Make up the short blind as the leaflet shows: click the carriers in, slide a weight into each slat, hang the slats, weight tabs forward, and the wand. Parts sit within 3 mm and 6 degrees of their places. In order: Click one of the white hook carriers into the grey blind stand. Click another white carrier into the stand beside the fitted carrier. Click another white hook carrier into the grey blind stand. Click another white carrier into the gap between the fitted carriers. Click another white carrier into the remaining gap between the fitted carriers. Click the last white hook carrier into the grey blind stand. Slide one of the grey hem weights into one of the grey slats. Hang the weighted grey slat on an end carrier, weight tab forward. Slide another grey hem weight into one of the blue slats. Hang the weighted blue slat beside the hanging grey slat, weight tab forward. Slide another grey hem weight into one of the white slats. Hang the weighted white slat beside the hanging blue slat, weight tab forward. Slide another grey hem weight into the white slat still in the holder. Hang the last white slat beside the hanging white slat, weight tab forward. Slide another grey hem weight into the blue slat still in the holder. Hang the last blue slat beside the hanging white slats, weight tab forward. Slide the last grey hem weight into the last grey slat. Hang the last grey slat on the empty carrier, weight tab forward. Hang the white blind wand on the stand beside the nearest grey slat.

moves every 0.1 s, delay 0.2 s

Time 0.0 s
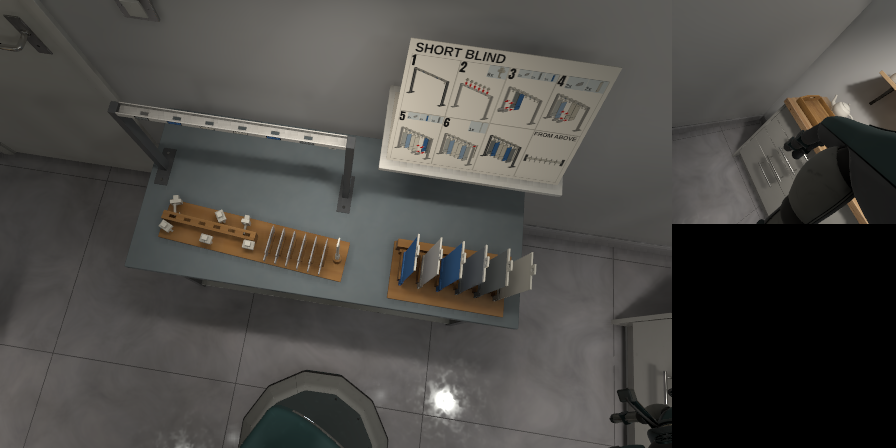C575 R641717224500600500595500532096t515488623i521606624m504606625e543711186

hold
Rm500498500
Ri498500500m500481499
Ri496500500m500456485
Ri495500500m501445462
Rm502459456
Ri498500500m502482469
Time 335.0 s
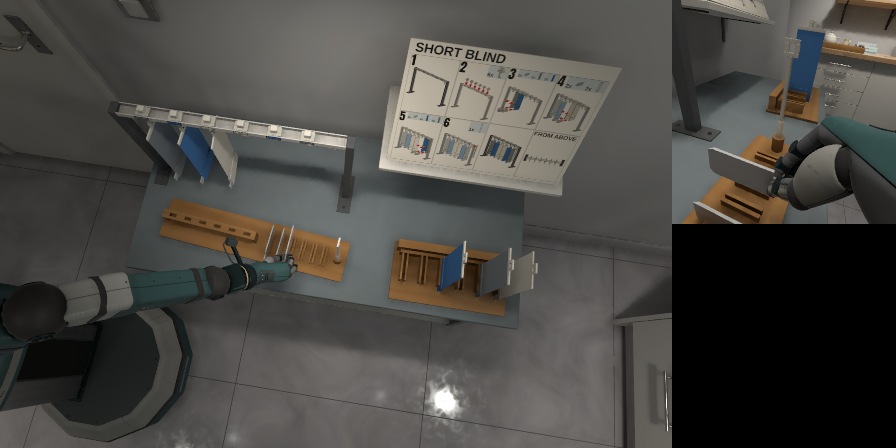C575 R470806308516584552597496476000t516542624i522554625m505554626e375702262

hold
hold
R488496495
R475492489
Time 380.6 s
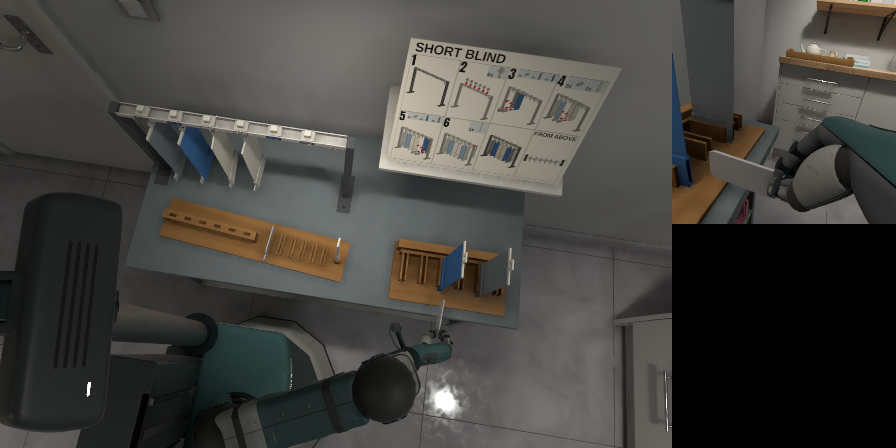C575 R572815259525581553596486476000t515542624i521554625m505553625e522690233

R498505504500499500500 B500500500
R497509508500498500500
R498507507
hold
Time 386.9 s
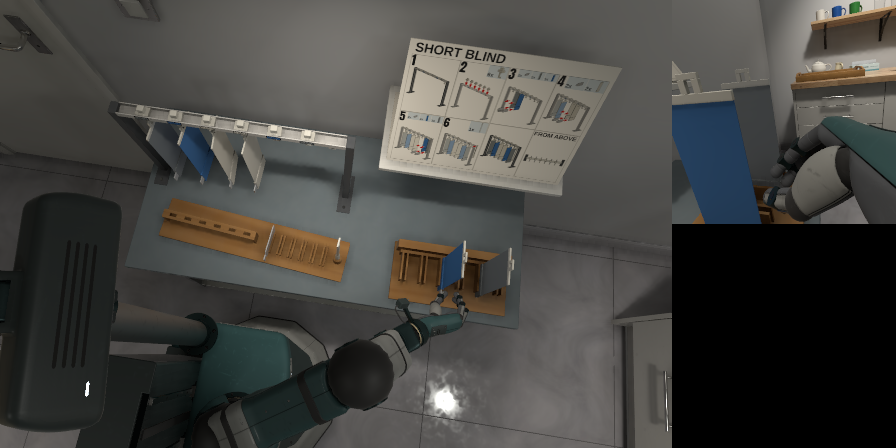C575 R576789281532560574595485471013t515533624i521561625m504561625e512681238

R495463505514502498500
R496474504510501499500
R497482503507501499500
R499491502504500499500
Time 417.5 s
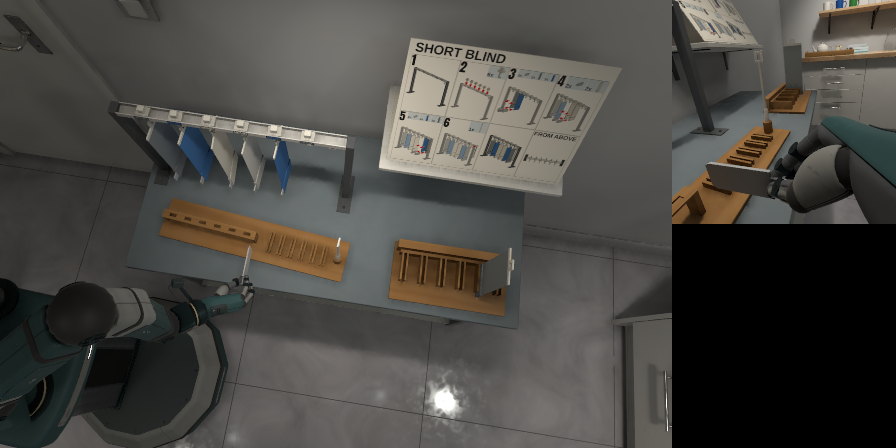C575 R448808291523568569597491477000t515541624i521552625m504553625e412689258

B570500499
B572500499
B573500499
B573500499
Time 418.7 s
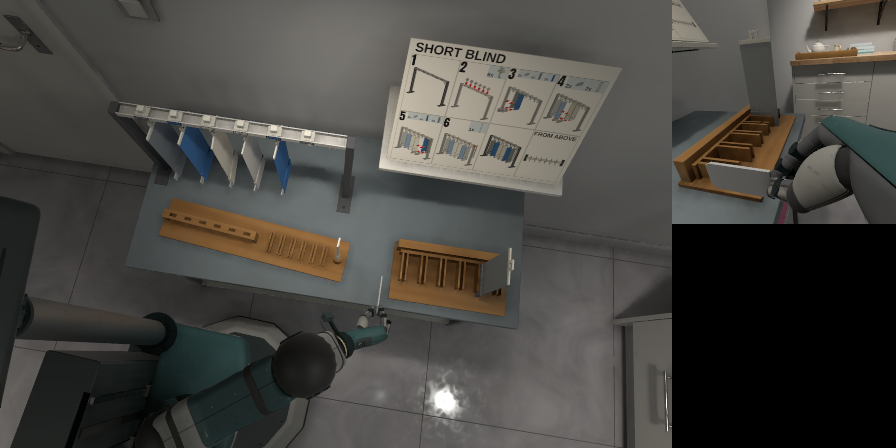C575 R535808272523568569597492476000t515541624i521552625m504553625e495689241

B557500499
B552500499
B547500499
B541500499
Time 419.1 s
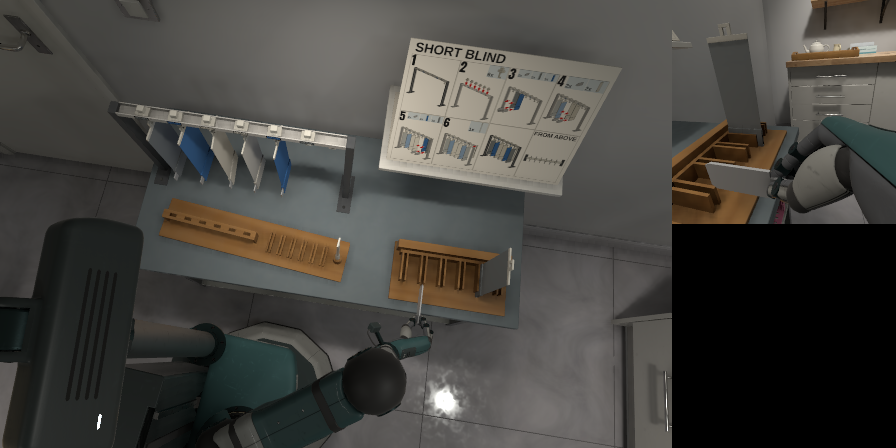C575 R564808266523568569597492476000t515541624i521552625m504553625e526689234

B536500499
B531500499
B525500500
B518500500
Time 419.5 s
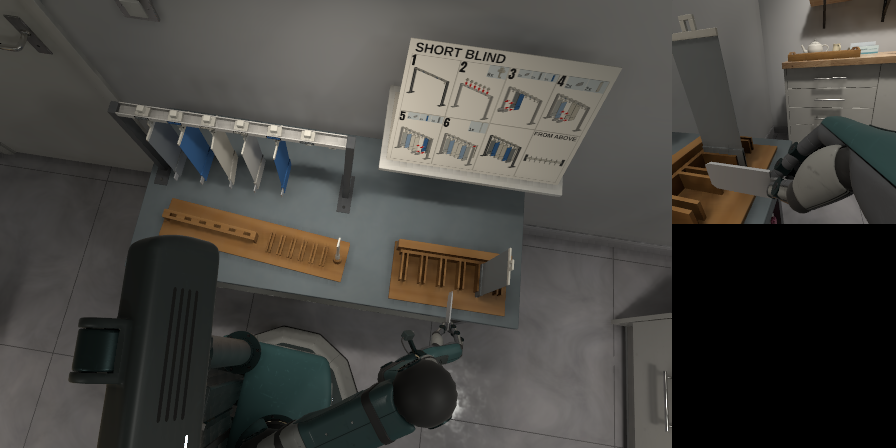C575 R581808262523568569597492475000t515541624i521552625m504553625e542689230

B511500500
hold
hold
hold
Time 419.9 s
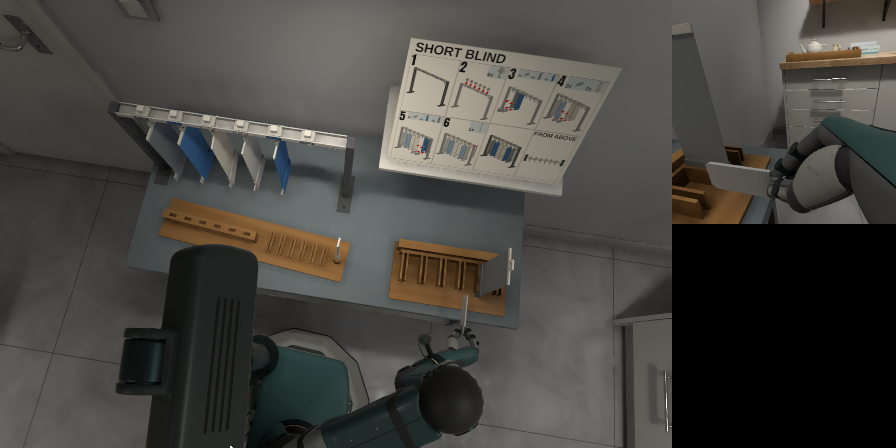C575 R588808260524568569597492475000t515541624i521552625m504553625e547689229

hold
hold
R507506498500501500500
R514513495500502500500
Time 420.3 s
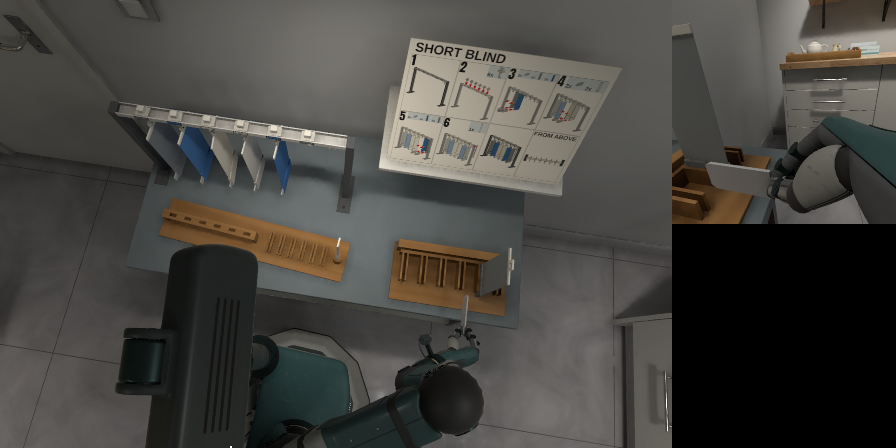C575 R588808261524568569597492475000t515541624i521552625m504553625e547689229

R519518494499503500500
R520519493499503500500
R516516493
R511511495500502500500
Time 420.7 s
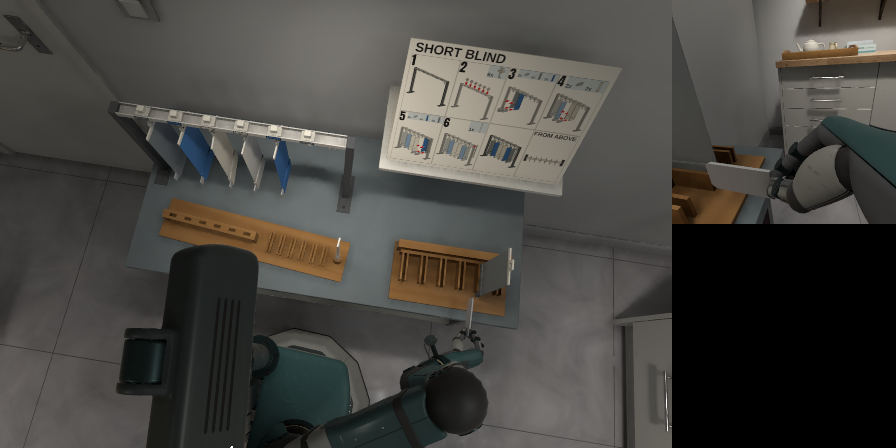C575 R593813259525569568596491473000t515541624i521552625m504553625e550693228

R506505497
hold
hold
R500500499
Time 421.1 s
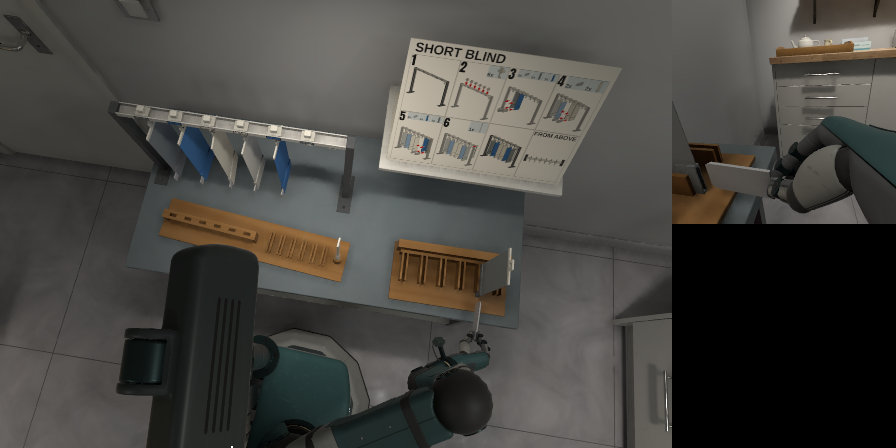C575 R598818258527569567595491470000t515541624i521552625m504553625e554698227

hold
hold
hold
R500500499
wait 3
R502504505500499500500
R503508509500498500500
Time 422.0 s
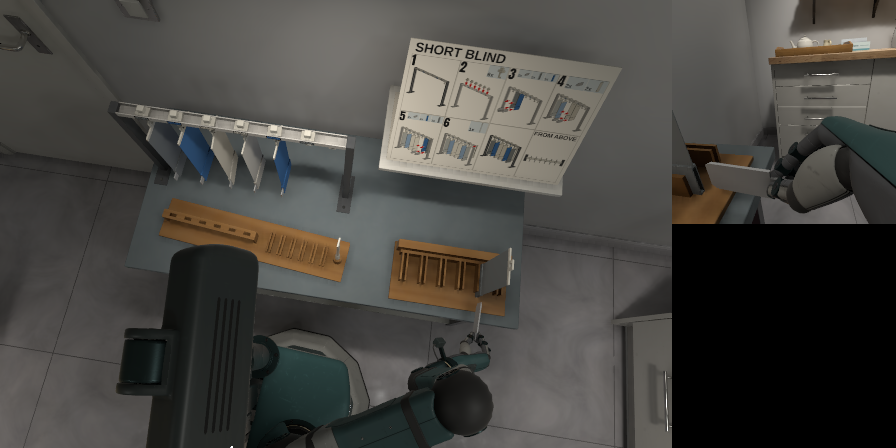C575 R598818257527569567595491470000t515541624i521552625m504553625e554698227

R503508510
R503504509500499500500
R503501509500499500500
R502501508500499500500
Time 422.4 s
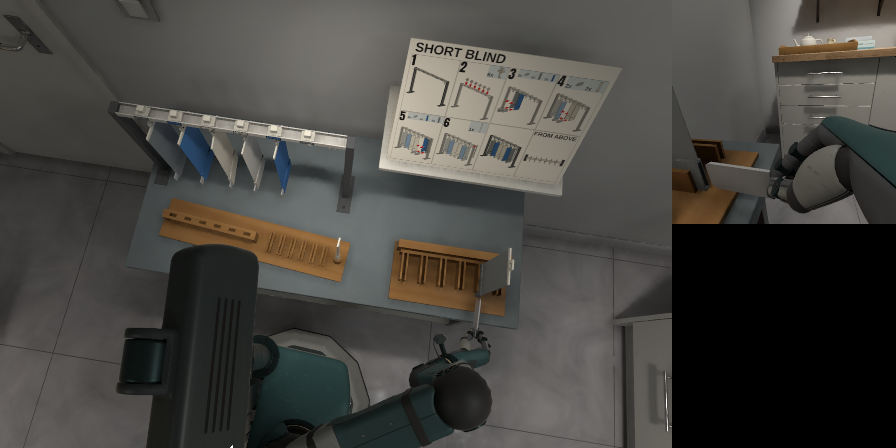C575 R599821261526569568596491472000t515541624i521552625m504553625e554701229

R502501508500499500500
R502500507500499500500
R502499505
hold
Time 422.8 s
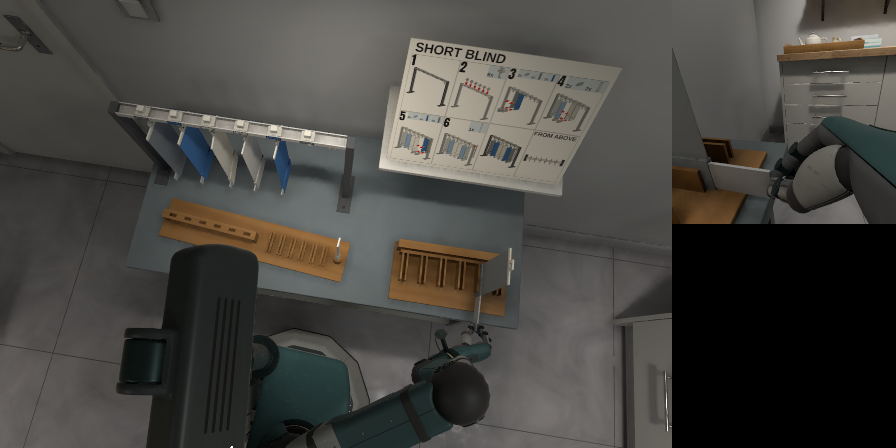C575 R600821264525569568596491474000t515541624i521552625m504553625e554702231

R500500500
hold
R500500501
R501500506500499500500
R503500513501498500500
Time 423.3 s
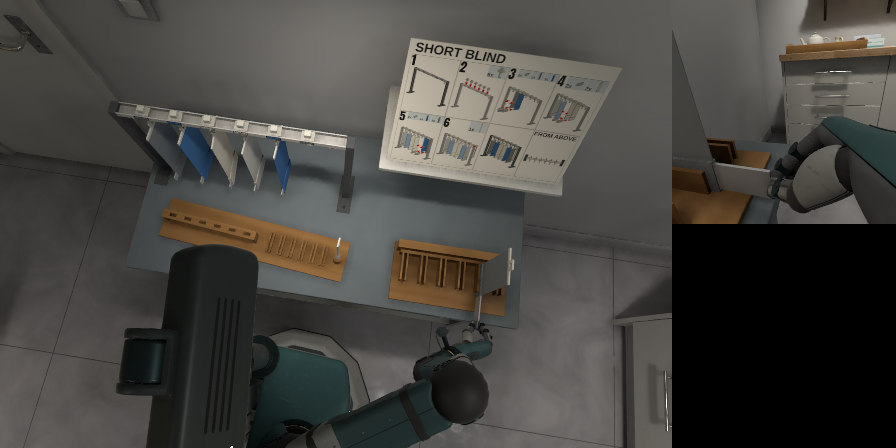C575 R601821265524569568596492474000t515541624i521552625m504553625e554702231

R504500516501498500500
R504500517501497500500
R503500516
R503499516500497500500
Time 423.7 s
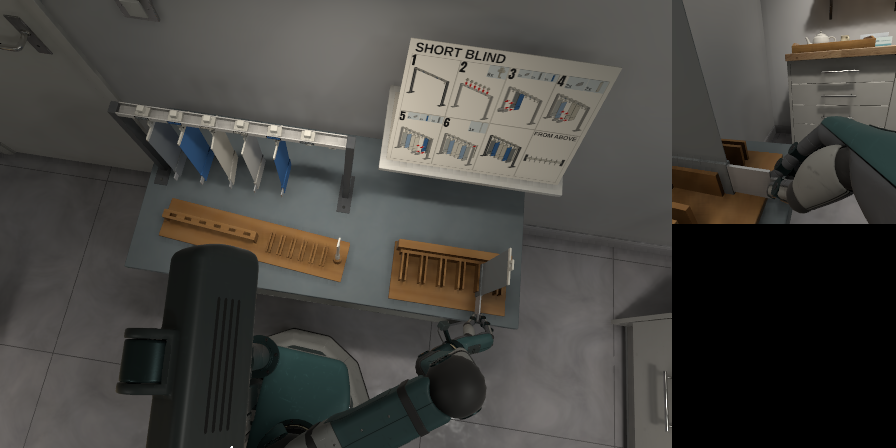C575 R602821270522568569597492477000t515541624i521552625m504553625e553702233

R503499516
R503499514501498500500
R501500508
hold
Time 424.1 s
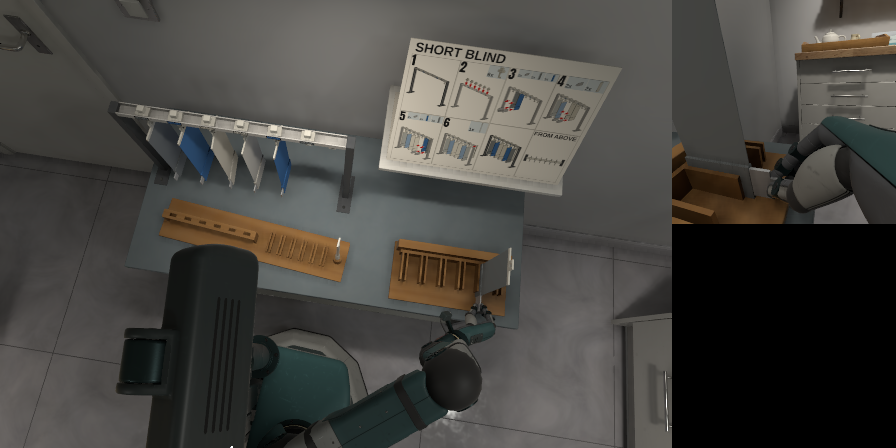C575 R603821277520568570598492480000t515541624i521552625m504553625e552703236

hold
Rt505532483i498476487m501489495
Rt501512496i499491497m500496499
Rt500499500i500501500m500501500
Rt500497500i500503500m500503500
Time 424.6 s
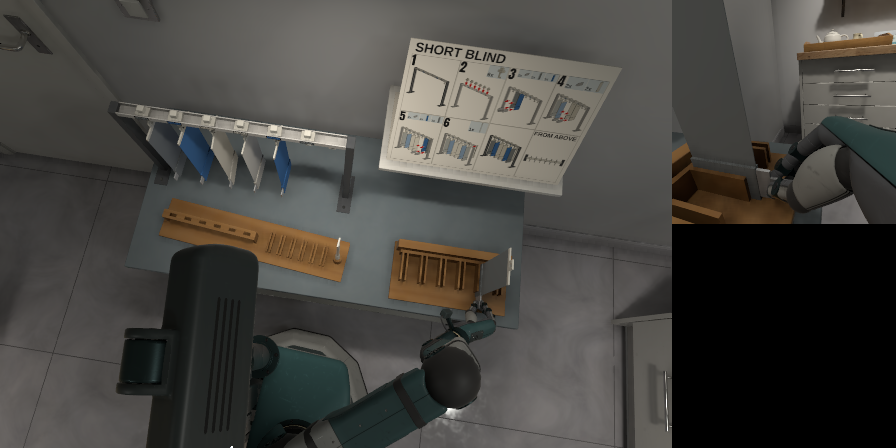C575 R603821279520568571598492481000t515541624i521553626m504553625e551703237

Rt500496499i500505499m500505499
Rt500493500i500508500m500508500
Ri500506500m500505500
Rt500496500
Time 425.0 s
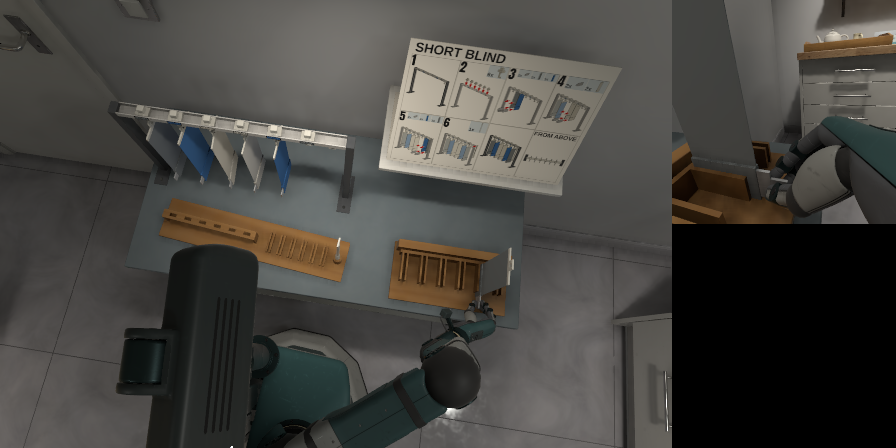C575 R603821279520568571598492481005t515537624i521557625m504557625e551703237

R500500499t500501500i500499500
R499500491500501500500t501507499i500495499m501498500
R499500483500503500500t500504500i500495500m501496500
R502500486t500503500i500495500m500495500
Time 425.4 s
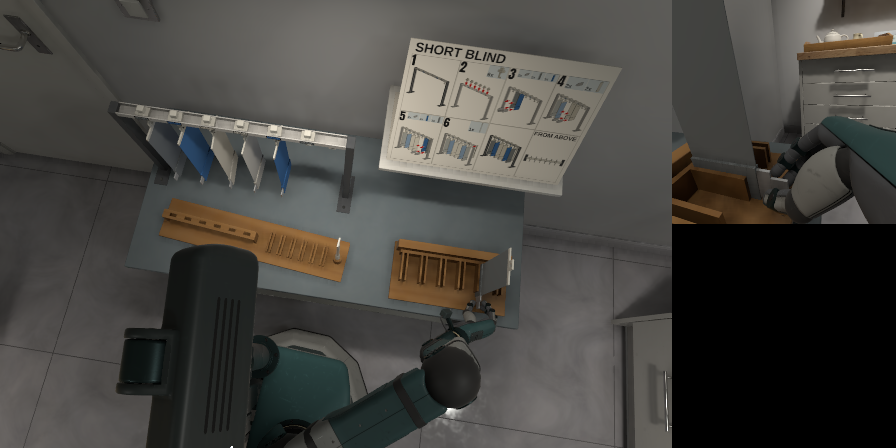C575 R603821277520568571598492480011t515534624i521560625m504561625e551703236

R504501495t500502501i500496500m500495500
R504501505i500495500m500495500
R503500510500499500500t500499500i500495500m500495500
R503499510500498500500t500503499i500498500m500499500
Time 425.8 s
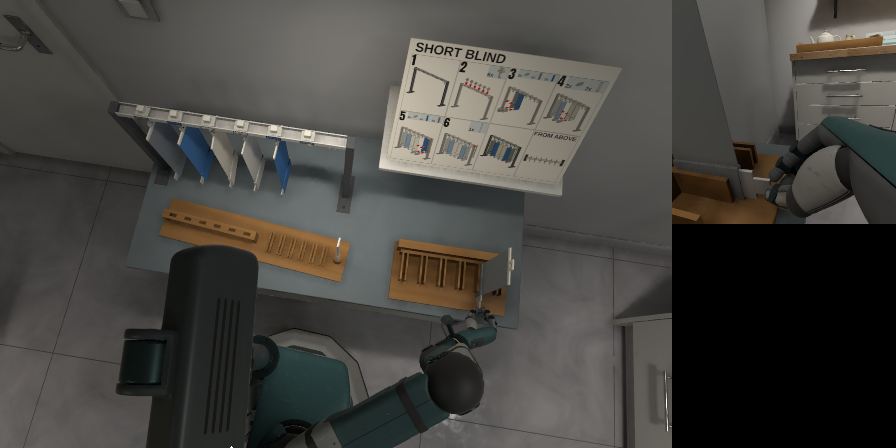C575 R604822274522568570597492478003t515537624i521555625m504555625e552703234

R502500506t501507498i500497498m500500499
R500500496500501500500t501509498i500497498m500499499
R498500488500502500500
R498500490t501506498
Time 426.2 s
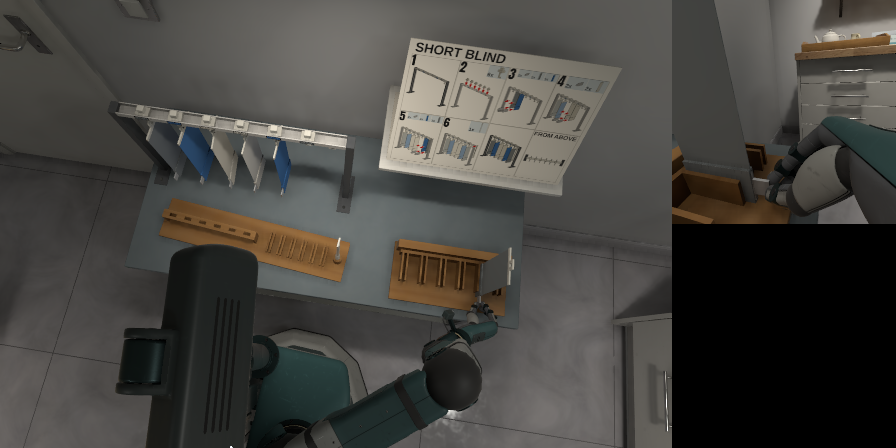C575 R604821277520568571598492480000t515538624i521551625m504553625e552704236

Rt501506498i499497499
R500500499t501507498i499496499m500499500
Rt501508497i499495498m500499499
Rt501508497i500493497m500498499
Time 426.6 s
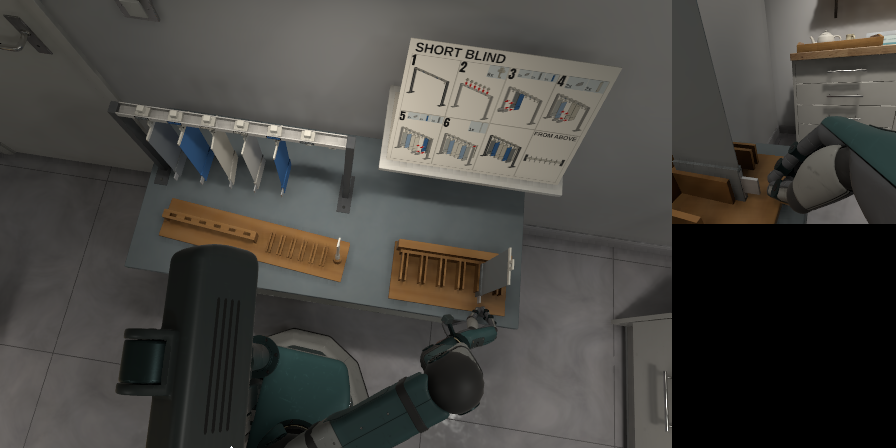C575 R604821274522568570597492478000t515542623i521552625m504552624e552703234

Rt502510497m500498499
R500500503t502507498i500495498m500499500
R501500507500499500500t501500500i500499500m500501501
R502500509
R502500510500499500500
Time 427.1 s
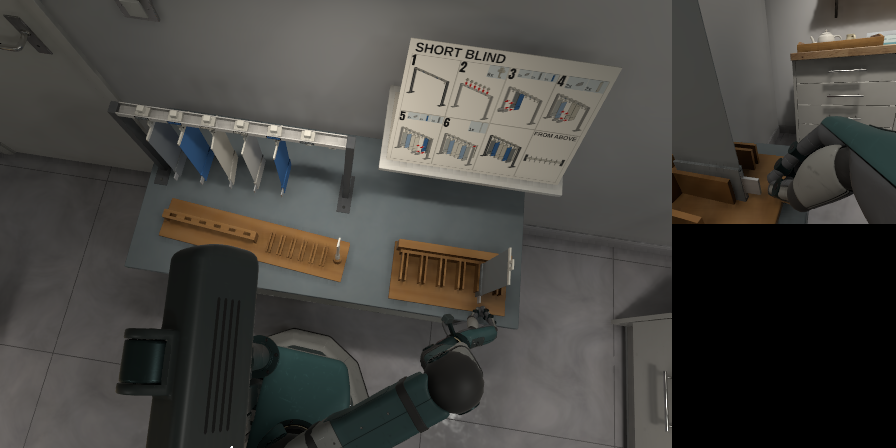C575 R604821275521568570597492479000t515543623i522552625m504551624e552704235

R501500505500499500500
R499500497500500500500
R498500491500501500500t503518493i498488495m500495497
R498500489500502500500t502511496i499492497m500497498
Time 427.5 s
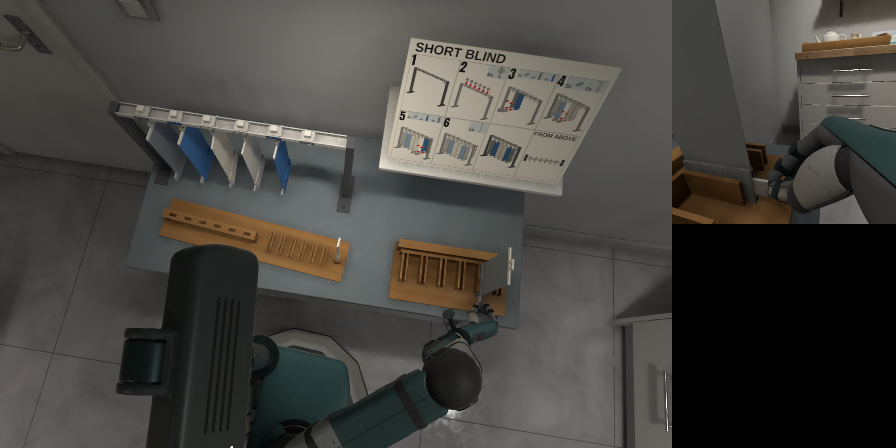C575 R605821278520568571598492480000t514542624i522552625m504552625e552704236

R499500492t501501499i500498499m500501500
R500499496t501499500i501499500
hold
hold
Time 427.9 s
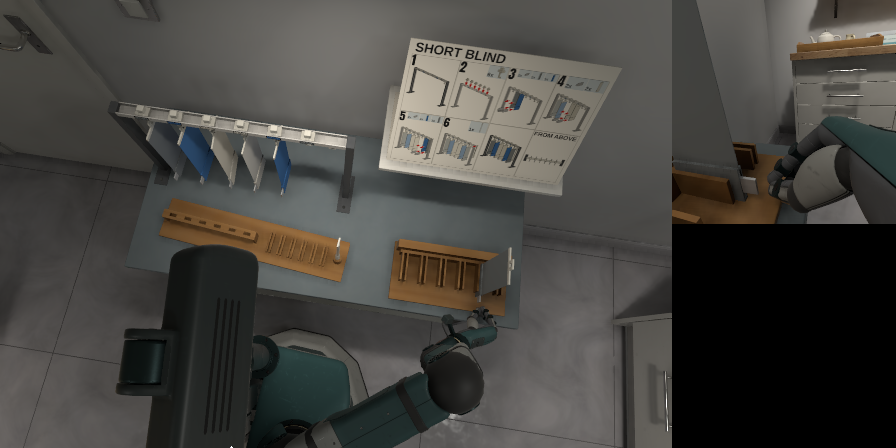C575 R604822274522568570597492478000t514542623i521551625m504551624e552703234

hold
R499489501502500499500
R499476502503501498500t501498501i500502500m500503501
R499460502505501498500t501495501i500505500m500505501
R499449503507502497500t501493501i500508500m500507501
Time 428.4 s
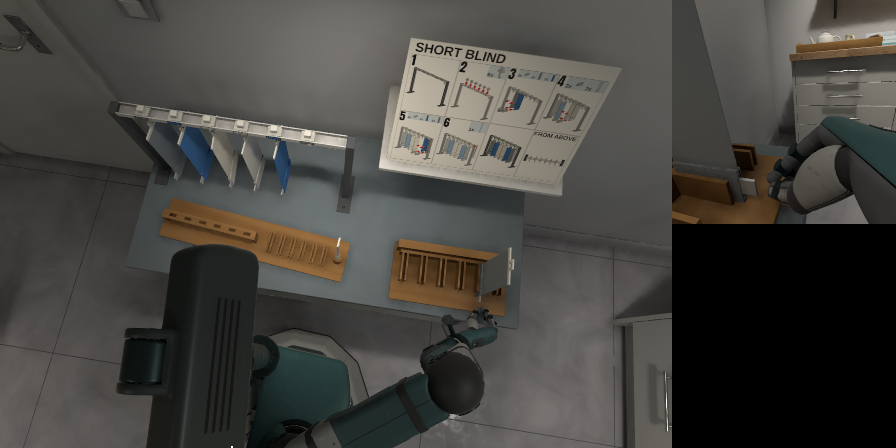C575 R604820274522567571597492477000t514542623i522552626m504552624e552702234

R498442505509502497500t500493500i499507500m500506500
R497439506511502497500t500495500i499506500m500505500
R496440506512502497500t500496500m500504500
R495445506512501497500
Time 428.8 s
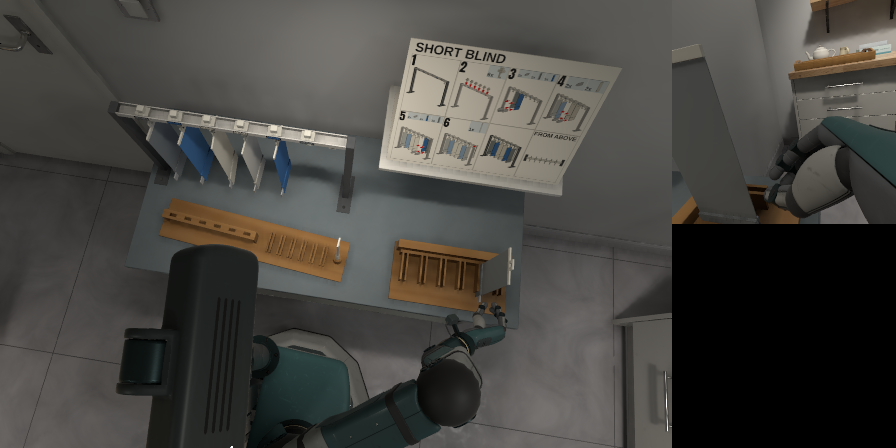C575 R604799275526559576596490474008t515535624i521559625m504559625e545687231

R495453506511501497500
R496462506509501498500
R497473505506500499500
R498481503504500499500
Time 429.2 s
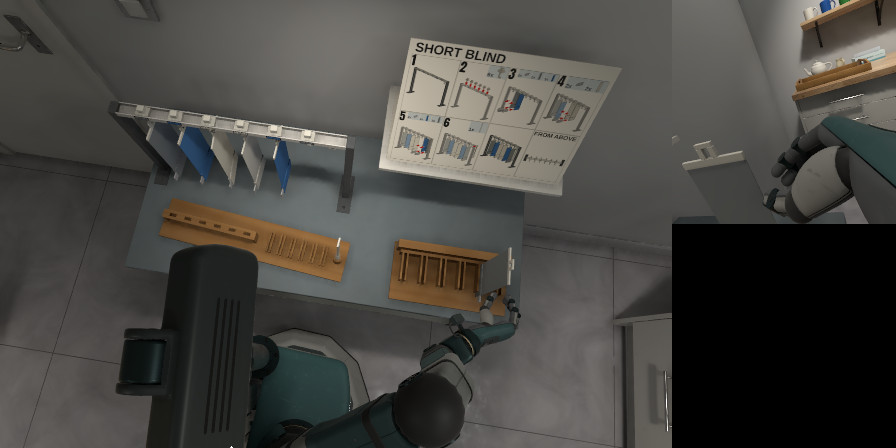C575 R602775278531544584595491470016t515532624i521562625m504562625e535673227

R499491501503500499500
hold
hold
hold
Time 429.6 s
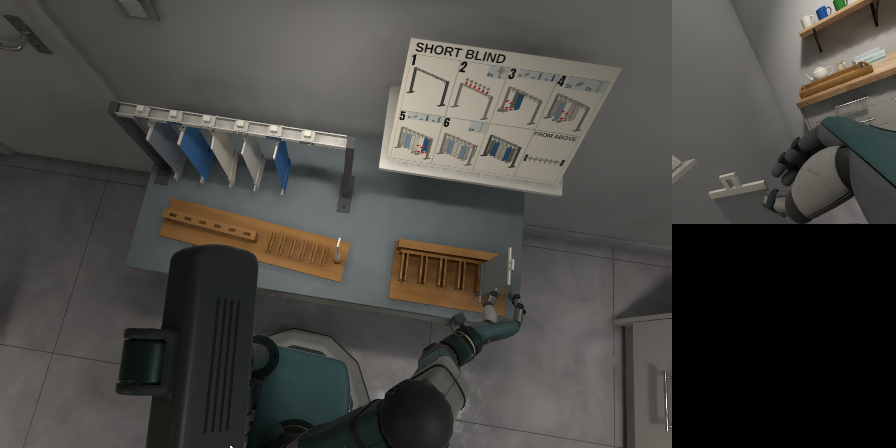C575 R601766279532537587595492469016t515531624i521562625m504563625e531669225

R502503509500499500500
R505507517500498501500
R507509520500498501500
R506508518501498500500
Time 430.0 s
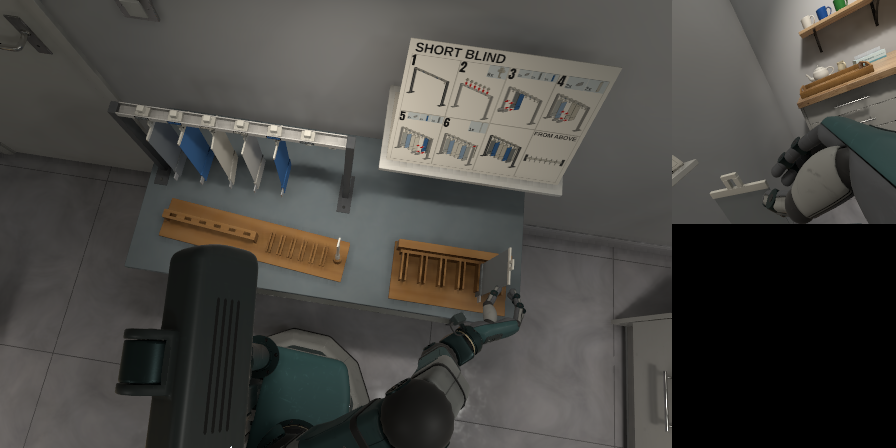C575 R601766281531537587595492470016t515531624i521562625m504563625e531670226

R505506515501498500500
R504505513
R504504512500499500500
R503504510500499500500
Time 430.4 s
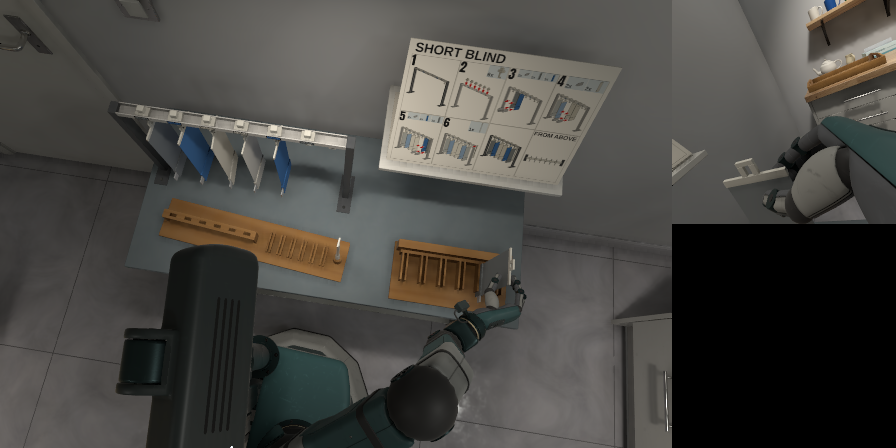C575 R604770289528537589596493473016t515531624i521562625m504563625e534674230

R502503506
hold
R500500500500500500500
Rt500505500i500495500m500495500
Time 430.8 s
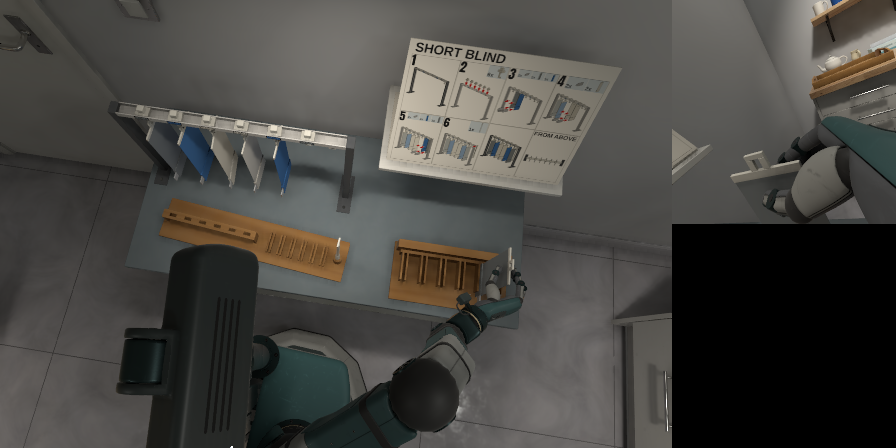C575 R605772293526537589596493474016t515531624i521562625m504563625e535676232

hold
Rt500505500i500495500m500495500
Rt500505500i500495500m500495500
Rt500504500i500495500m500495500
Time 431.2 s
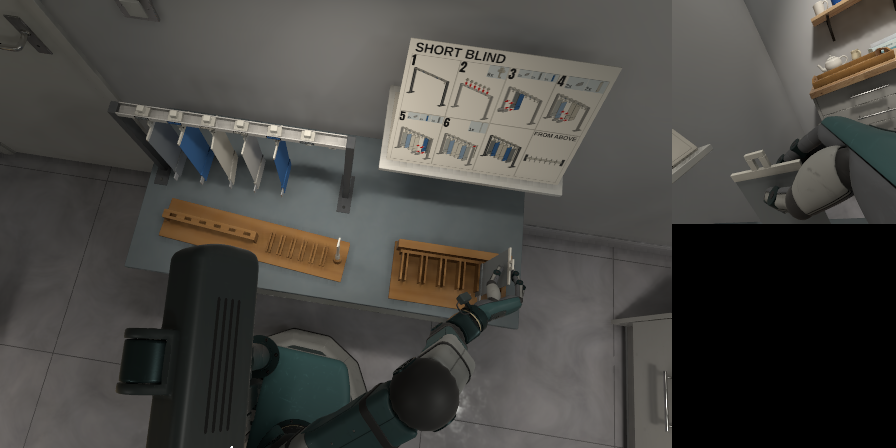C575 R605772293526537589596493474007t515536624i521557625m504558625e535676232

Rt500504500i500494500m500494500
R500498499t500505500
R500491499t501508497i500494497m500498498
R499483498t503526488i499484491m501493495
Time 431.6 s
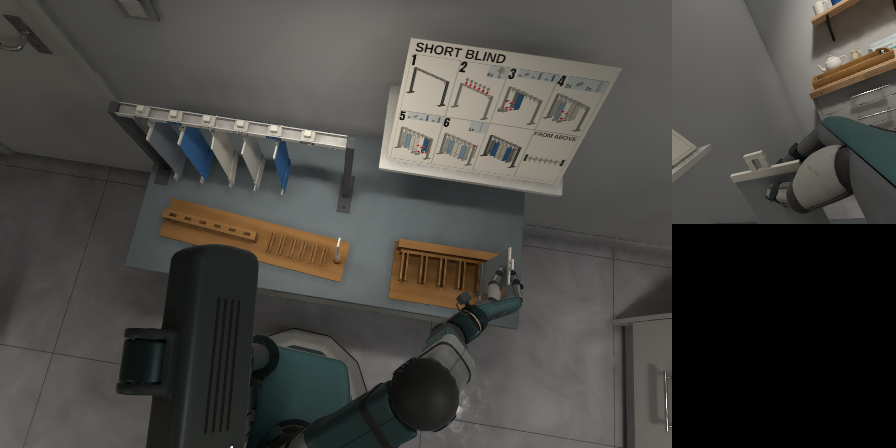C575 R605772293526537589596493474000t515539625i521553626m504553626e535676232

R497474498t506539476i498474484m501488492
R495469499t506541474i497472483m501486492
R494472500i497471483m501485492
R494480501500499500500
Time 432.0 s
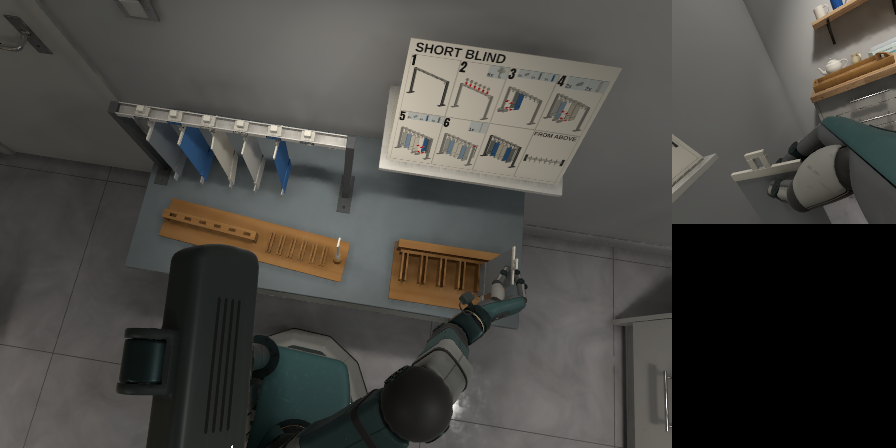C575 R605763292526537589596493474000t515543623i521552625m503552625e531672229

R497489501m501485491
hold
hold
hold
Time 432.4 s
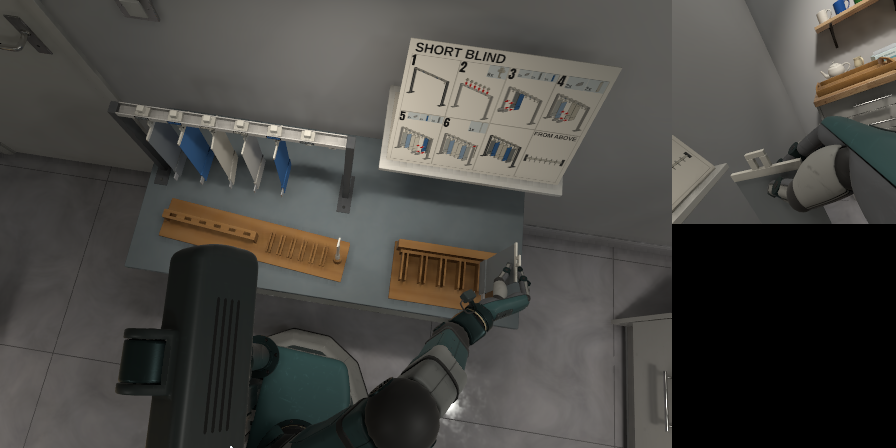C575 R603756292526537589597493475000t515543623i521552625m504552625e525666225

R507496494500502500500
R515492487499503500500
R523487481497505501500
R527485478496505501500
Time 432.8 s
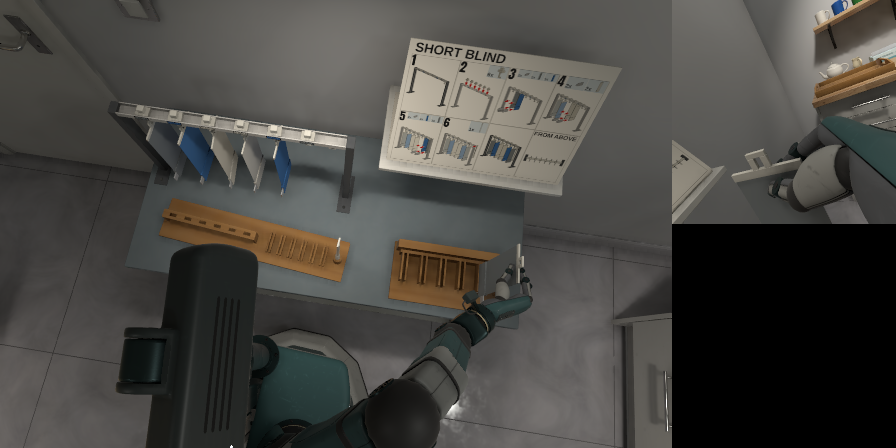C575 R605755291527537589596493473000t515543623i521552625m502552625e525665225

R529485477496506500500
R530484476497506500500
R530484475497506501500
R530485475496506501500
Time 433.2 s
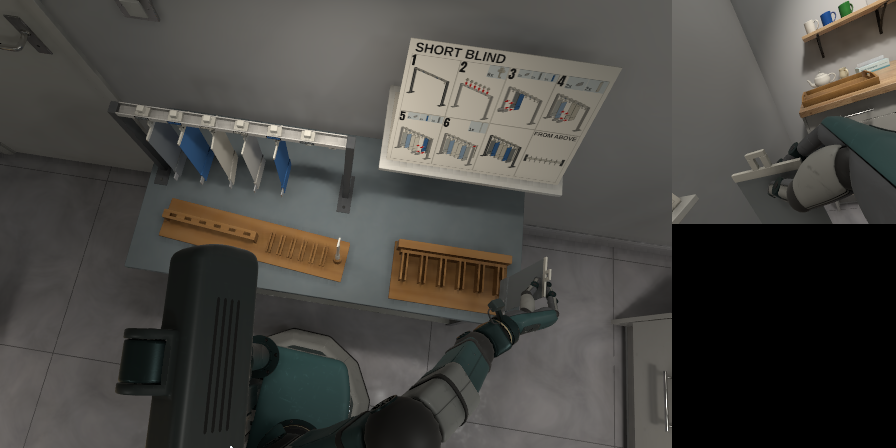C575 R617749282533542585594493467000t515543623i521552625m502552625e525663220

R530485475496505501500
R530484475497505500500
R528485477497505500500
R524487479497504501500
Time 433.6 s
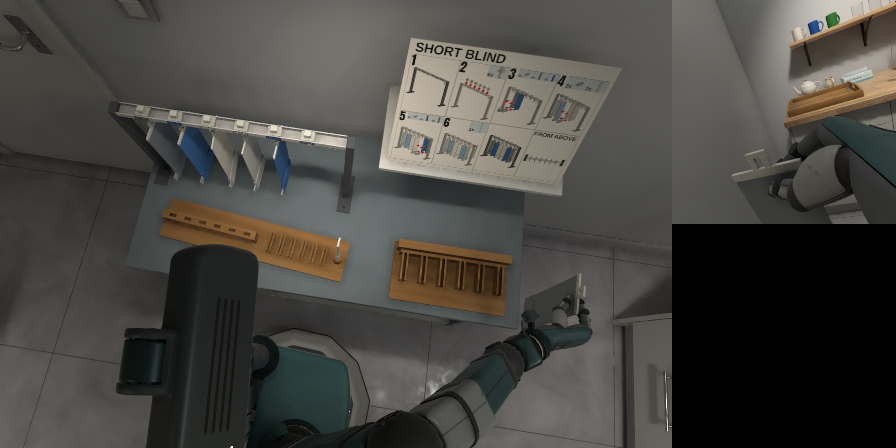C575 R630743272539547579591492460000t515543623i521552625m502552625e525662215

R519491483498503501500
R513493488499502500500
R507497493
R503499497500501500500
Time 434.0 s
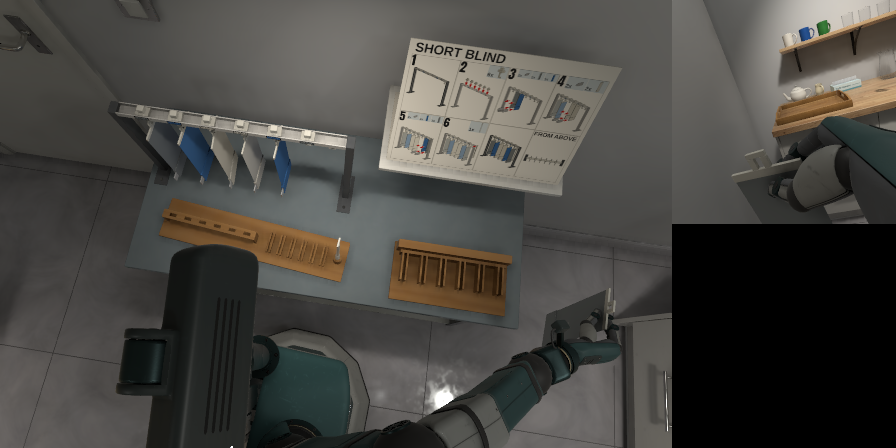C575 R640738264543550575589491455000t515543623i521552625m502552625e527662212

hold
hold
hold
B500500502
B500500503
